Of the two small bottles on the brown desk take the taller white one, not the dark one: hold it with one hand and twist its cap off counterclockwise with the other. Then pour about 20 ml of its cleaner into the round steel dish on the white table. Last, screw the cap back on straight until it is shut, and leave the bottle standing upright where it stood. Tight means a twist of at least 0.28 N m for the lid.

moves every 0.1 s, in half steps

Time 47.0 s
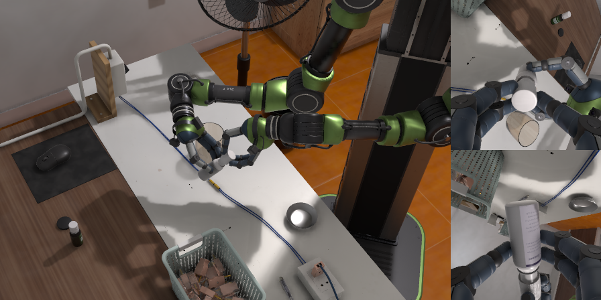C550 R502844522558550436551539577026t500478644i512521646m488521647e564812563 L513832522439579499427444539016t500518644i512483646m488486646e645802528

L518478500
L522472499
L525472500
R504498501 L523474501
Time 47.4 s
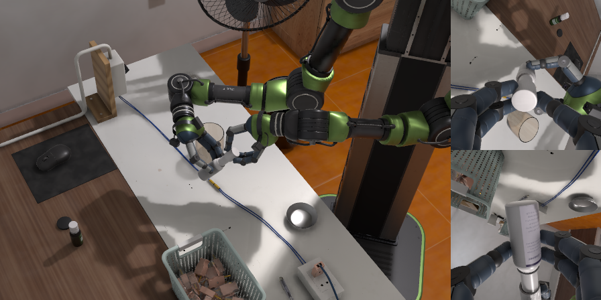C550 R502844522558550436551539577026t500478644i512521646m488521647e564812563 L516828522439579499427444539016t500518644i512483646m488486646e648803528

R508506500499500502500 L516484500500500502500
R516516498497496505500 L510490500503502505500
R536534494496492511500 L506498499506506509500
R555550489496488517500 L505502497509508512500
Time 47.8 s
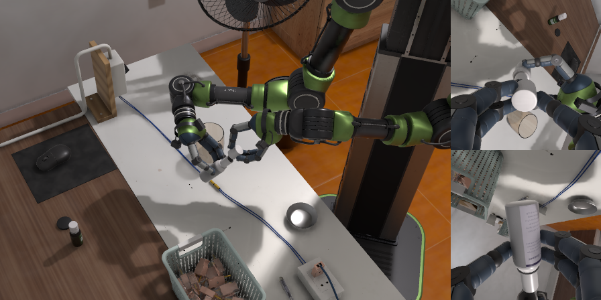C550 R503845522558550436550540577026t500478644i512521646m488521647e565812563 L517826522438579500428443539016t500518644i512483646m488486646e650804528

R578564484497484523500 L505504497510510516500
R596570482496480528500 L505502497510510518500
R606572479497478530500 L505502495510510518500
R612572480495478530500 L505500495510508516500
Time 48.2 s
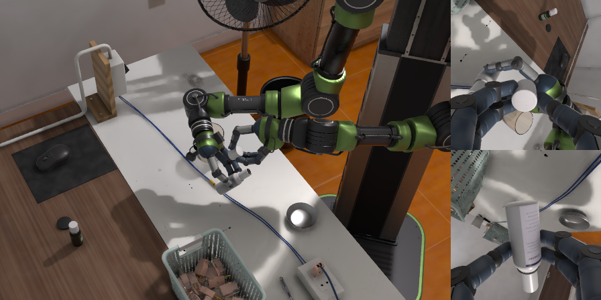C550 R517857519557557441535548580026t500478644i512521646m488522647e576814562 L518827521431572509436434539016t500518644i512483646m488486646e652805527

R612574480493478530500 L505502497510508516500
R612574480491478531500 L503502497509508514500
R612576480489478531500 L503502497509508514500
R610576480487480532500 L503502497509508514500
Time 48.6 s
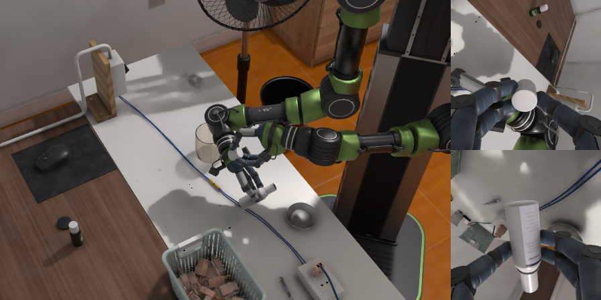C550 R532868516554563444519555581026t500478644i512521646m488522647e589814562 L518827521427567515442428538016t500518644i512483646m488486646e653806526

R603572482484482530500 L505502497507508513500
R591566483484484528500 L505502497507506511500
R569550488485486522500 L503500497504504509500
R548536493489490515500 L502500500504504507500
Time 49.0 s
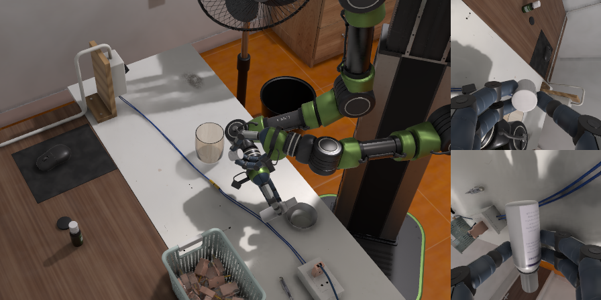C550 R549881513548567444500564577026t500478644i512521646m488522647e598813562 L518828520423560520449422537016t500518644i512483646m488486646e653806525

R528520498
R514508499497496505500
R506502501499498502500
Rm500476490
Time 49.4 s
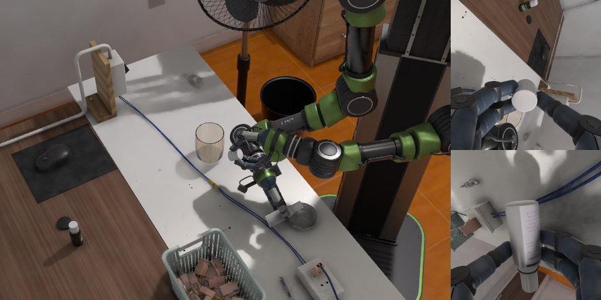C550 R552883513547567443495566575026t500478644i512521646m488522647e599813563 L518828520422559522451421537016t500518644i512483646m488486646e653806524

hold
hold
R502498500499500502500
R500498500499500504500
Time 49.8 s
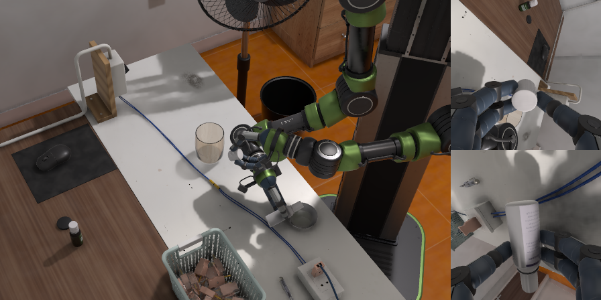C550 R552883513547567443495566575026t500478644i512521646m488521646e599813563 L518828520422559522451421537016t500518644i512483646m488486646e653806524

R500498500496500509500
R500498502494498512500
R502498501493498514500
R502498501493498514500
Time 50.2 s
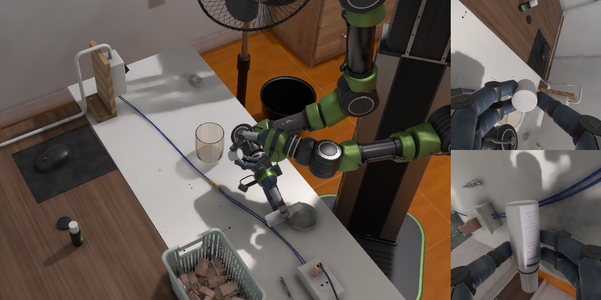C550 R552884513544568442492568573026t500478644i512521646m488521646e600812563 L518828520422559522451421537016t500518644i512483646m488486646e653806524

R502498501493498516500
R502498501493500516500
R502498501493500516500t500527487i500479492m500477491
R502498501495500513500
